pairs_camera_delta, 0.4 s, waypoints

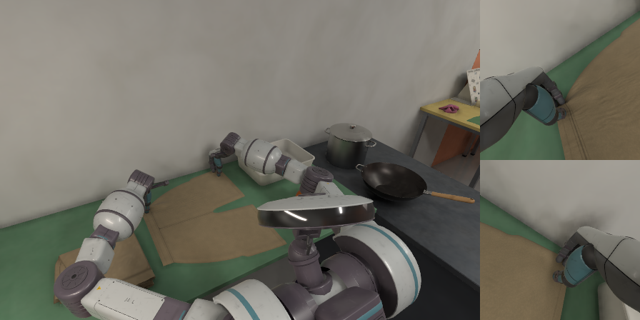R -126 60 1677, -2 84 54, -52 -47 71, 23, tips 21 36 153, 29 80 155, 6 80 155. L -429 218 1415, -2 85 52, 52 46 -72, 11, tips 22 -44 152, 30 -74 154, 6 -76 154. Base. Camera 962, 3 -85 -53

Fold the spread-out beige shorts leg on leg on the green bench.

R: position x=-1 y=-2 z=-1 grip=+9 thumb thumb_x=+0 thumb_y=-3 thumb_z=+0 index index_x=+0 index_y=+2 index_z=+0 middle middle_x=+0 middle_y=+2 middle_z=+0 | L: position x=+0 y=+2 z=+1 rotation rx=-0.1 ry=+0.0 rz=+0.0 grip=-11 thumb thumb_x=+3 thumb_y=-24 thumb_z=-9 index index_x=-1 index_y=+15 index_z=-6 middle middle_x=+0 middle_y=+9 middle_z=-3
